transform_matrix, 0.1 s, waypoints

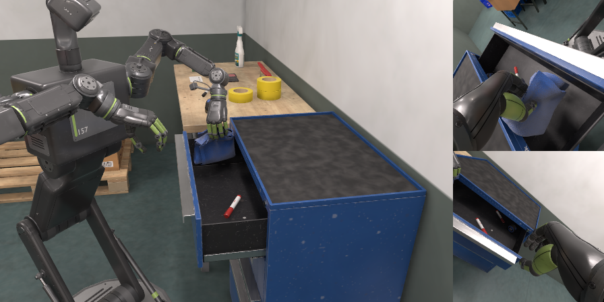R 331 -1 1120, 15 18 -97, 65 72 23, 25, tips 15 27 124, 21 67 125, 4 67 125, -12 67 121, -28 70 109. L 188 461 953, -1 17 -99, -43 89 15, 2, tips 20 -39 122, 21 -60 123, 6 -51 128, -13 -48 121, -28 -49 109. Camera 1060 -658 1560, -53 73 -43, 81 59 0
right matrix: -0.744 0.652 0.147 0.331 0.669 0.721 0.181 -0.001 0.012 0.233 -0.972 1.120; gripper: 0.025; thumb: 0.015 0.027 0.124; index: 0.021 0.067 0.125; middle: 0.004 0.067 0.125; ring: -0.012 0.067 0.121; little: -0.028 0.070 0.109
left matrix: -0.903 -0.429 -0.012 0.188 -0.425 0.890 0.165 0.461 -0.060 0.154 -0.986 0.953; gripper: 0.002; thumb: 0.020 -0.039 0.122; index: 0.021 -0.060 0.123; middle: 0.006 -0.051 0.128; ring: -0.013 -0.048 0.121; little: -0.028 -0.049 0.109

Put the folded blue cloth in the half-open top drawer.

right matrix: -0.744 0.652 0.147 0.331 0.669 0.721 0.182 -0.001 0.013 0.233 -0.972 1.120; thumb: 0.015 0.026 0.124; middle: 0.005 0.068 0.125; ring: -0.013 0.067 0.122
left matrix: -0.903 -0.429 -0.002 0.191 -0.424 0.892 0.156 0.460 -0.065 0.142 -0.988 0.890; gripper: 0.000; thumb: 0.019 -0.063 0.110; index: 0.020 -0.052 0.120; middle: 0.005 -0.038 0.120; little: -0.028 -0.050 0.109
